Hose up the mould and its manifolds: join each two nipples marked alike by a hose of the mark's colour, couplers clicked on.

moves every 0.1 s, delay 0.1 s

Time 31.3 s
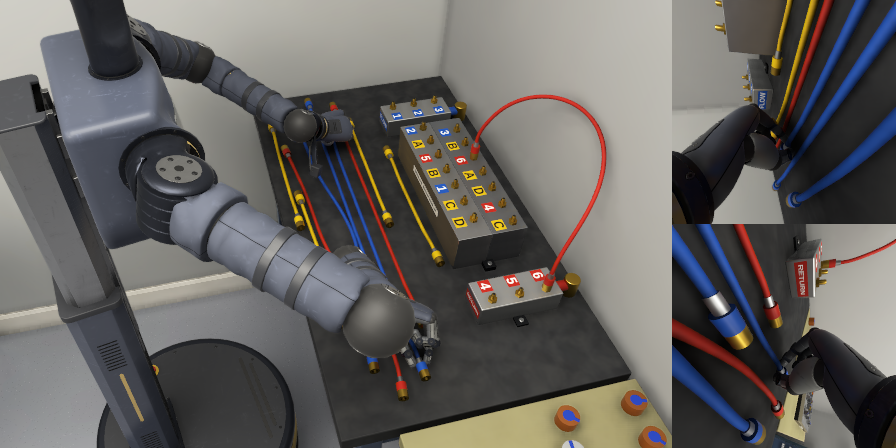C546 R538758409516574434597500524002t515535625i515560627m507544574r490541566l478539559e514674370 L496758569482573566404500474001t515464625i516440626m506457574r490460566l479461559e416708577

Rt501507497i502491496m500500499r500500499l500500499 Lt501491497i501508497m500500497r500500497l500499498
Rt501510497i502490496m500500497r500500497l501500497 Lt501489496i501510496l501500497
Rt501511497i502489497 Lm500500497r500500497l501499497
Rt501511497i502488496m500500497r500500497l501501497 Lt501489496i502510497m500500497r500500497l501499498
Rm500500497r500500497l501501498 Lm500500497r500500497l500500498
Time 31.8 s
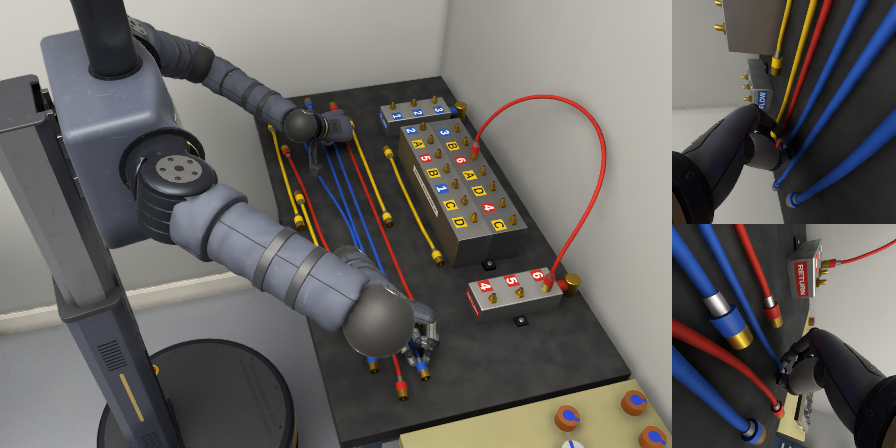C546 R538758409516574434597500524000t515536624i516558626m507544571r490540563l479539557e514674370 L496758569482573566404500474000t515463624i516441625m506456571r490460563l479460556e416708577

Rt501511497i502487496m500500497l500500498 Lm500500497r500500497l500500498
Rt501512496m500500497r500500497l500500498
R499499499 L500498500m500500497r500499497l500499498
R499490500502500500500i502487495m500500497r500501497l500501498 L500489500499500499500
R500477501504501500500t501511497i502488496m500500497l500501498e495486487 L500477501497499498500m500500497l500499498
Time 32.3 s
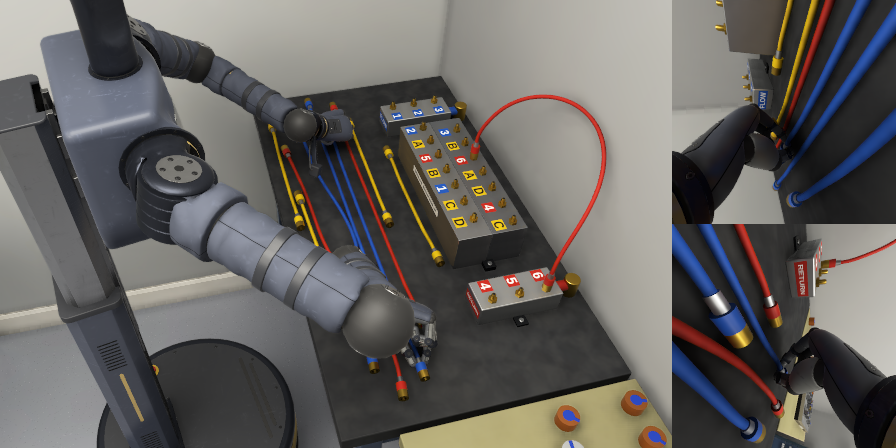C546 R537758409516574435597500524000t515537624i516558626m507544567r490540559l479540553e514674370 L496757569483574565404500474000t515462624i516441625m507456567r491460558l479460553e416708577

R500464503506501501500t500507498i501492497m500500497e492480484 L499465503494499496500m500500497r499499498e496484512
R499456506508501501500i501493498r500501499e489478480 L499456505492498495500e494480515
R498452511510502501500i501492497m500501500 L499451508491497494500e492480515
R498450514511502501500t501509497i502490497 L499451510490497493500m500499499r500498499l500499499e489480515
R498451517512502502500t501511497i502489497m500501500r499501499l500501500 L499451511489497492500e488479514
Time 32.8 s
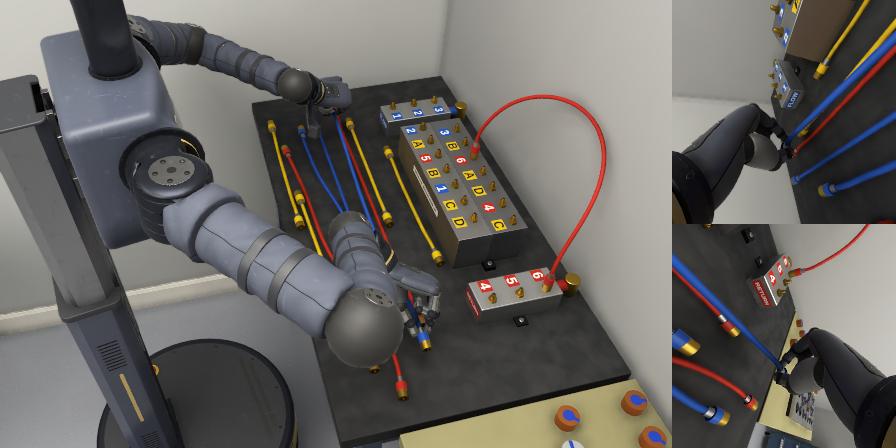C546 R537736413513583446598498521000t515536625i516558626m507545564r490542557l478541552e509664361 L496736571488583554405506470000t515462624i516441625m507456563r490459556l478459551e413700584

R497452521512502502500t501512496i502488496m500500499 L499453512488497492500
R497454524513503502500t501513496i502487495 L498455513488496492500
R496457527514503502500m500500499l500500499 L498457514488495492500
R495461531515503502500i502487495 L498460515487495491500
R495464534515503502500e509484513 L498464515486495491500
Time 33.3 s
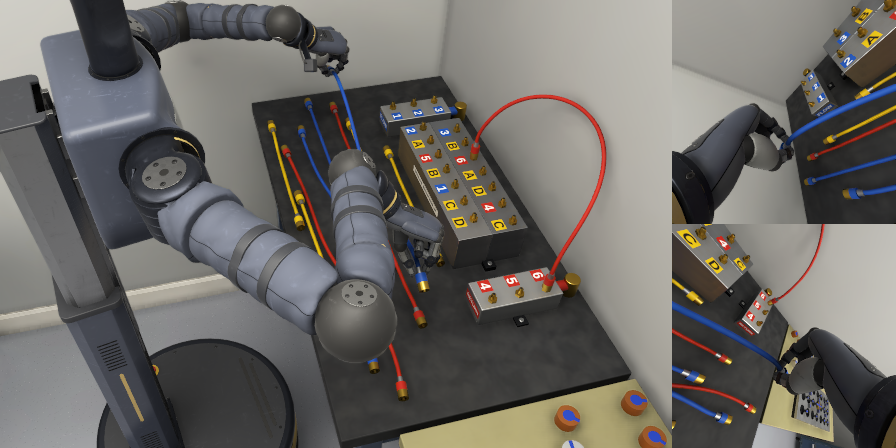C546 R534711427508595469599497516000t515536624i517558626m507545563r489543556l478542551e506656357 L496711577499594533409513461000t515462624i516441625m507455563r490457556l478458551e406689590

R494468538515504502500 L498469515486494491500
R493472541516504502500 L498473515486493491500
R492478543516504503500 L499478514486493491500
R492482544516504503500 L499482513486493492500
R492486546515504502500e516491529 L498486511486493492500
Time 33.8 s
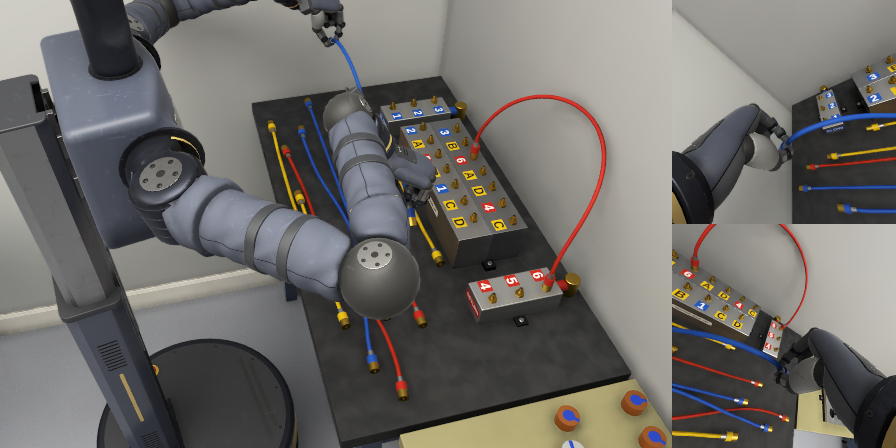C546 R530696451502600498600498507000t515536624i517558626m507545563r489543556l478542551e513649367 L495696584514599508417516446000t515462624i516441625m507455563r490457556l478458551e398683593

R491489547515503502500e515492531 L498489510486493492500e485493502
R491492548515503502500e515497533 L499493509487493493500e487493502
R491495548514504503500e514501535 L500495508487493493500e489496500
R493497549514504503500e513503537 L502497507487493494500
R495499549514504502500e511505537 L505498506488493494500
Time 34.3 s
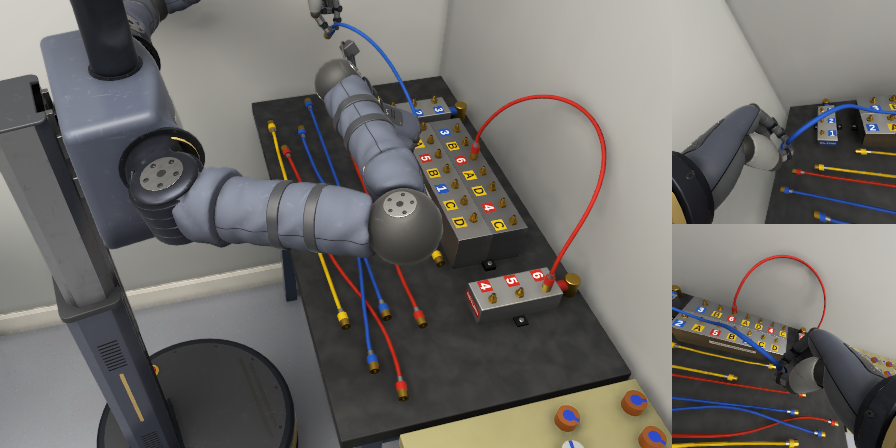C546 R525691478498597525600502500000t515537624i517558626m507545563r489543556l478542551e521646386 L495691589529595485428511432000t515462624i516441625m507455563r490457556l478458551e391680594

R498500549513504502500e509506538 L507500505488493494500
R501501549513504502500e507508537 L510501503488493495500
R505501549513505501500e506509534 L515501502489493495500
R510502548512505501500e503510536 L520502501489493496500
R516502546511505502500e502512531 L526502501490494496500
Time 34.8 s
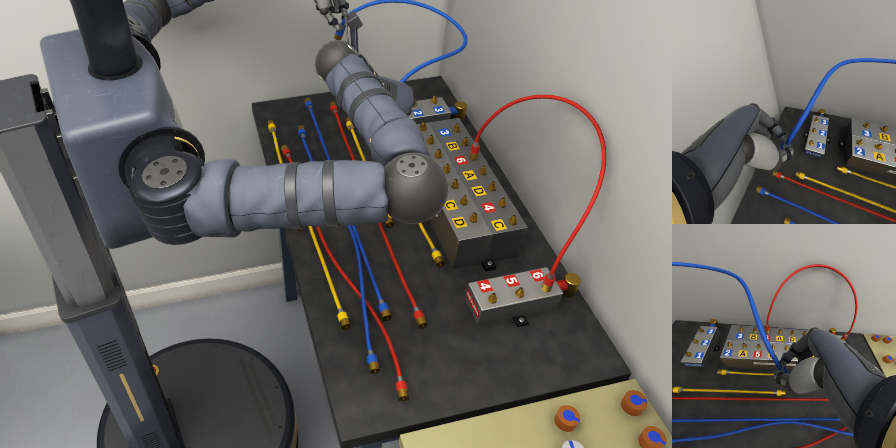C546 R525691507497588548599507493000t515537624i517558626m507545563r489543556l478542551e525650407 L502691590541586469438501421000t515462624i516441625m507455563r490457556l478458551e392683593

R521502544511505501500e500511530 L532502500491494496500
R527502542510505501500 L537503500492494497500
R531503539508505500500 L539506500492495497500
R535505536508505500500 L543509502493496496500
R537507532507504499500e496510524 L545515504495496497500
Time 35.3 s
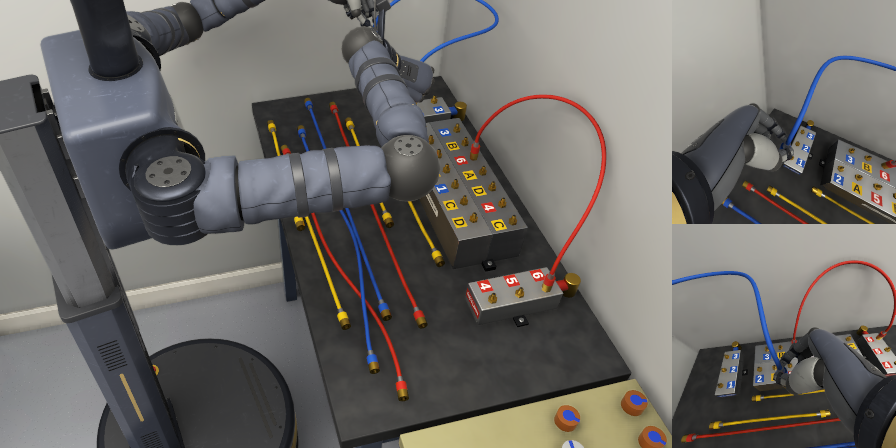C546 R539692532500578563598512485000t515537624i517558626m507545563r489543556l478542551e525656424 L522693591550577459447490416000t515462624i516441625m507455563r490457556l478458551e410690589

R536511526505503498500e496508521 L543521506497497497500
R534515520504502497500 L541527509499498496500
R532520515503502496500 L538532510500498495500
R530523513503501496500 L535535509501499495500
R529528512502500495500e494517513 L533539508502500496500
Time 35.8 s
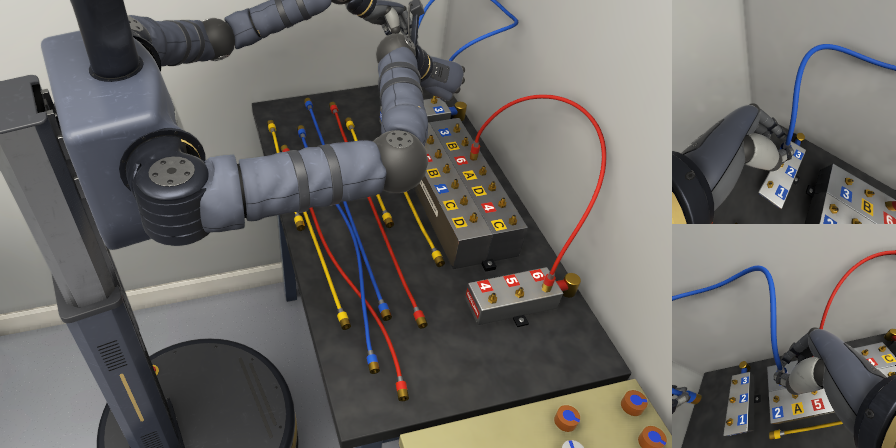C546 R557700546506572569598510481000t515537624i517557626m507545563r489543556l478542551e522663436 L545707595556571458449490414000t515462624i516441625m507455563r490457556l478458551e428696581

R527532512502500495500e493516517 L531539506503499495500
R522535510502500494500 L526538503503499494500
R516534508502500494500 L519537501503500495500
R509528505502500495500 L511529500503499496500
R504521502 L505521499502499496500
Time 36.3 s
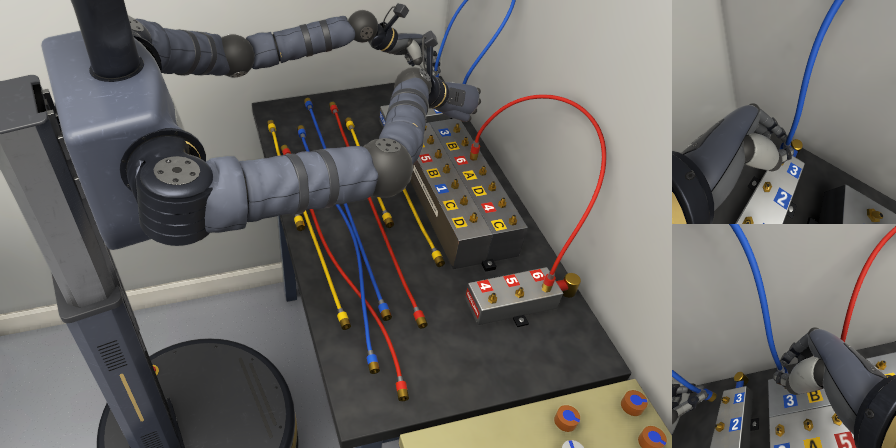C546 R569718552512568572598502482000t515537624i517557626m507545563r489543556l478542551e518673444 L560728597562568461448497414000t515462624i516441625m507455563r490457556l478458551e440700572

R501511500500501498500 L501510500
hold
hold
L499500500
hold
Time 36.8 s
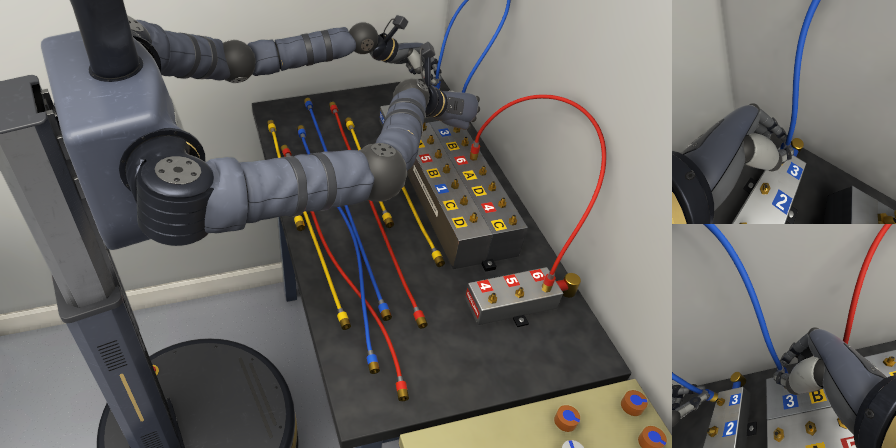C546 R570722553514567573598500481000t515537624i517557626m507545563r489543556l478542551e516677446 L561732597564567462449500414000t515462624i516441625m507455563r490457556l478458551e441703569

hold
R500502500499500502500 L500502499502500502500
R500505500498500503500 L500504498504500503500
R500505500 L500505498503500502500
R499505500499500501500 L500505499
R499505500 L499505500
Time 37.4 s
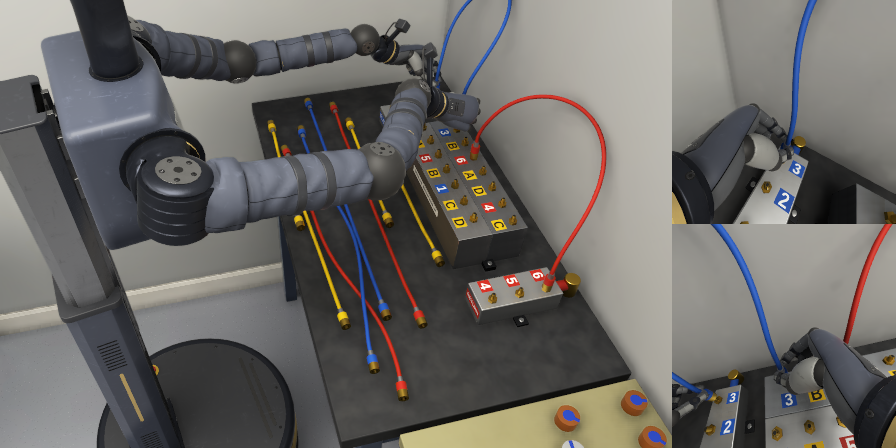C546 R570724553512569571598502481000t515537624i517557626m507545563r489543556l478542551e516678447 L561733597562570465449502414000t515462624i516441625m507455563r490457556l478458551e441703569

R500505500 L499505500
R500506500e498501501 L500506500
R500507500e498500501 L500507499
R500507500 L500507499
hold
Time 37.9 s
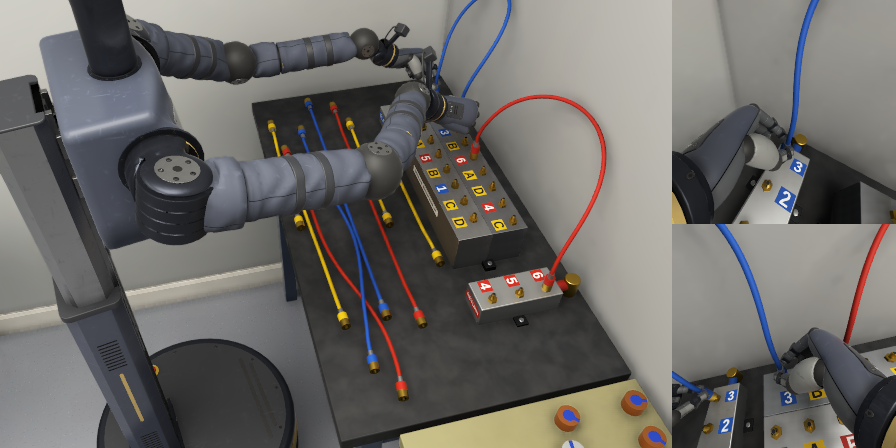C546 R570726553512569571598502481000t515536625i517557626m507545563r489543556l478542551e515678448 L561735597563570465449502414000t515462624i516441625m507455563r490457556l478458551e441703568

hold
hold
hold
R501511500t501515495i501485495 L501511501t501488496i501513495
R502516500i501484494 L501516501t501487496
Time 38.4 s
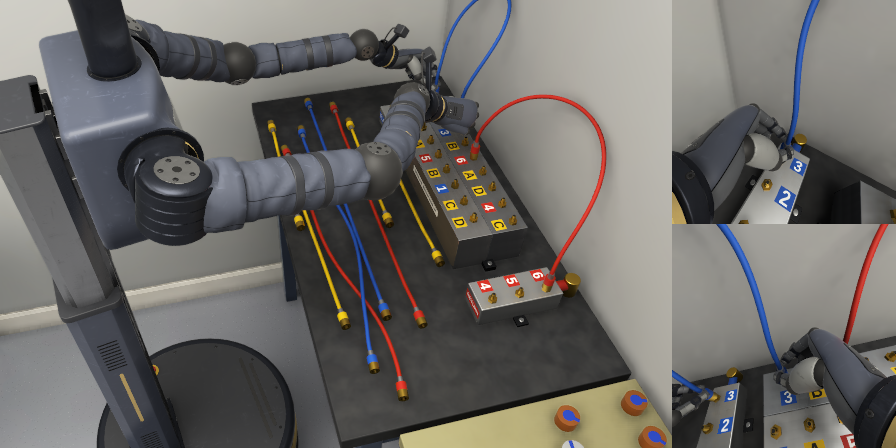C546 R569726553512569571598502481000t515536625i517557626m507545563r489543556l478542551e515678448 L561736596563570465449503414000t515462624i517441625m507455563r490457556l478458551e441703568

R502518501t501516495i502484494 L501518500
R500522501 L501522500
R500525502 L501525501
R501527503 L501527501
hold
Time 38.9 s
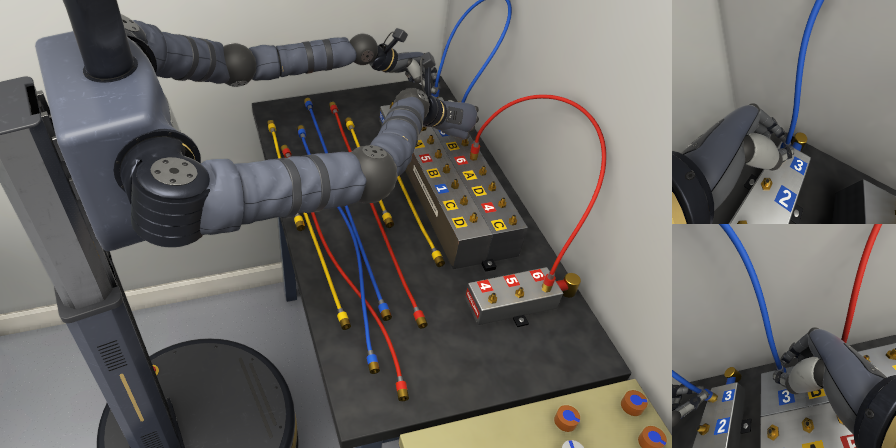C546 R570728552513568572598501481000t517537625i517557626m507545563r489543556l478542551e514681449 L561738597564568465449504414000t516461624i516441625m507455563r490457556l478458551e443703566

hold
hold
R501514501 L501514501
R500506500t499515494 L500506500
R500502500t499510496i500489496m500499502r500500502l501500501 L500502500t499493497i501509497m500500502r500501502l500501501
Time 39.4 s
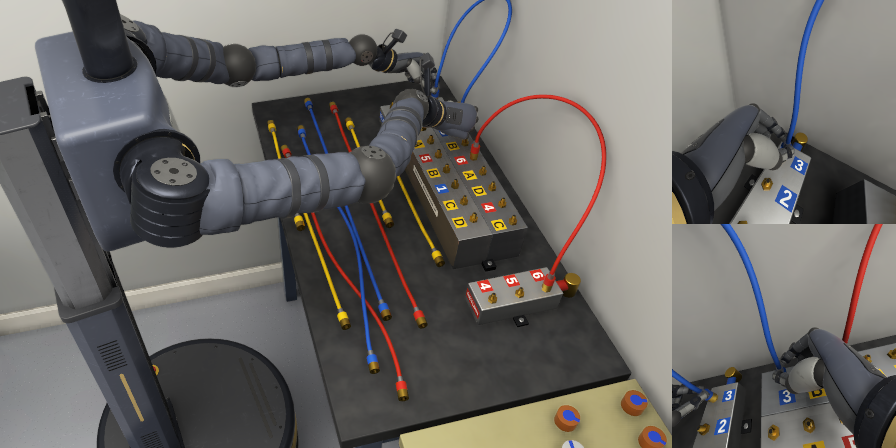C546 R570728552513568572598501481000t517537625i518557626m507545563r489543556l478542551e514681449 L561738597564569465449504414000t517461624i516440625m507455563r490457556l478458551e442704567

R500499498t498500499i499499499m499500506r501497504l501498505e503494496 L498499501t499502499i500502499m500501507r500502507l501502505e497497505
R499493492t499494500i498506500m499497507r500498508l500499506 L493493503t499508500i499496500m500500507r500502506l500501505
R497487484t499493500i498507500m500499508r500499507l501498507 L487487507t499509501i499495501m499501508r500501507l501502507
R495479476499499500500t500494500m500500505r500500504 L480479510501501501500r500501505
R494476471497499500500t500497500i500503500m500500502r500500502 L476475511503502502500i500499500m500501504r500501503
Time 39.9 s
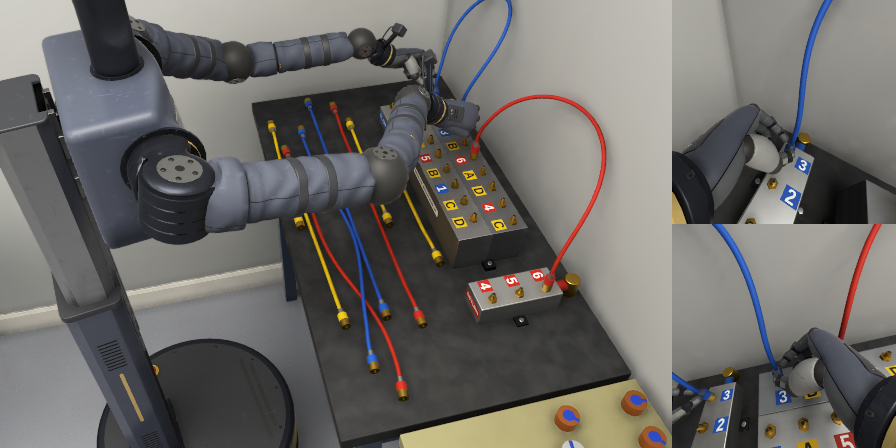C546 R569725549512569571598502481005t515532624i515562626m506543571r490540564l478540557e517678443 L558735598562570465449502414006t515468624i515437625m507456570r490459563l478460556e438703570

R493476467493498500500m500500501r500500501l500500501e514478468 L474478510505503504500t500501500m500500502r500500501
R490480464490497500500m500500501e512476466 L475483507508504506500
R488490461487497500500e509479469 L476492501510505507500
R487501460486496500500t500501500 L478501496511506508500
R487511462486496500500 L481508495511506509500
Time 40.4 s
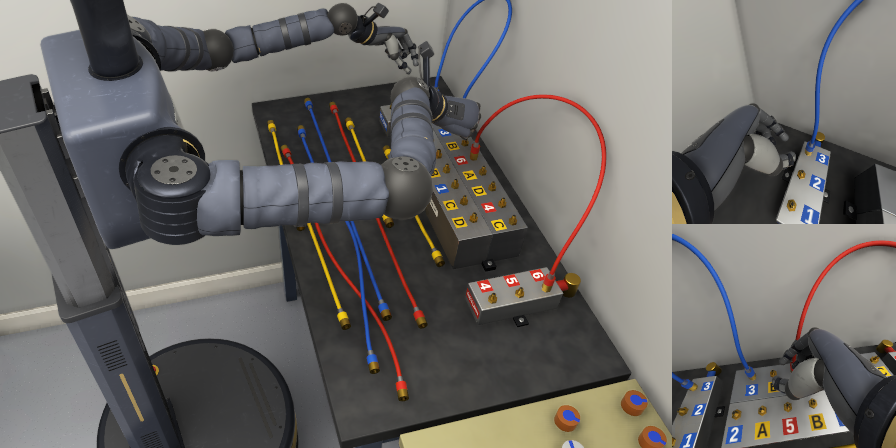C546 R565715530510579561599499484010t515529624i515564626m506543574r490540566l479539560e525667425 L544725603554579471444508418010t515471624i515436625m506457574r490460566l479461559e426701579

R489517467487497500500 L484512496510505508500
R492518475489498500500 L487513497508504506500
R494516483492498500500 L490512498505503504500
R496510491 L495507499503501502500
L499502499501500501500
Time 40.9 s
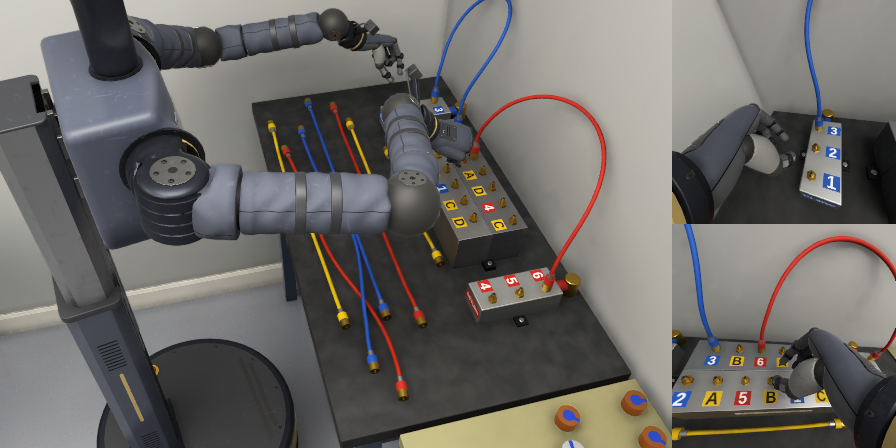C546 R559723513508590543599496490009t515530624i515564626m506543574r490540566l479539560e526666416 L535731601540589481436513425010t515471624i515436625m506457574r490460566l479461559e420701581

hold
hold
R500499500e500496501 L500499500
R500495500e500493500 L500496500
R500489500e500488501 L500490500e500488502
